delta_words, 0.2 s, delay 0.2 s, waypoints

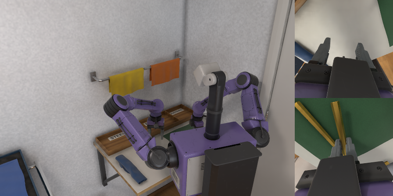R 285 957 1357, -3 99 10, -23 -10 97, 14. L 24 890 1243, -1 100 1, 98 1 -17, 65. Base. Camera 1001, -1 45 89, 100 3 0

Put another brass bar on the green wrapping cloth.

R left 20 down 5 near 16 ccw 15 close 14 L right 0 ccw 1 B500500499
